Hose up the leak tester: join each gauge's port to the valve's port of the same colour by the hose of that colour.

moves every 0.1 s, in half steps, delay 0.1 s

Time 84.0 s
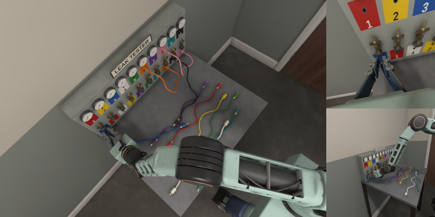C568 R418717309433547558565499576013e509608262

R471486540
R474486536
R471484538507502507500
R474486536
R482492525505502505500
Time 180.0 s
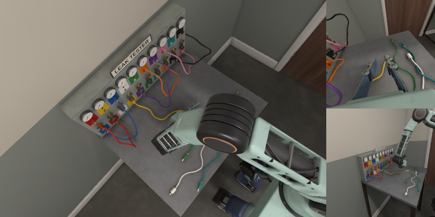C568 R523712330556555562574499433029e521593277

R500524490500524502500
R499516494500514502500
R501506496500506500500
R500500500500502500500
R500500500
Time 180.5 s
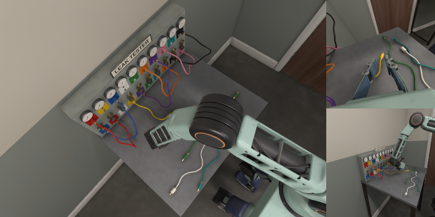C568 R523717328565555552563499422029e519601280

hold
hold
R505500505500508500500
R510502512500518500500
R519506521500530500500
R526512527500538500500
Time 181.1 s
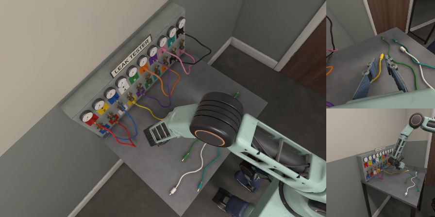C568 R524717329568555548558499418029e519602283

R531518532500542500500
R532528530500540498500
R525536522500528498500
R516542513500516500500
R507534505
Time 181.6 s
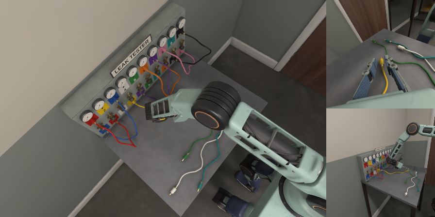C568 R532723336581555522527499404029e521615295

R504522501
R500512500
hold
hold
R498502500500500500471
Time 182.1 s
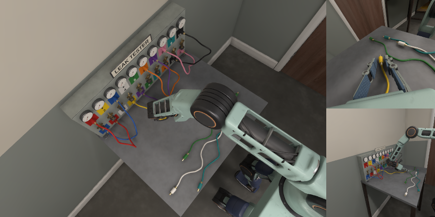C568 R533728337581555520524499403029e521619296

hold
R500502500500500502500
hold
R500500500
hold
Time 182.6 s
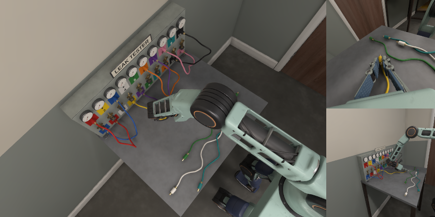C568 R533728337581555520524500403014e521619296

hold
hold
R500488500
R500464500
R488438498500488500500
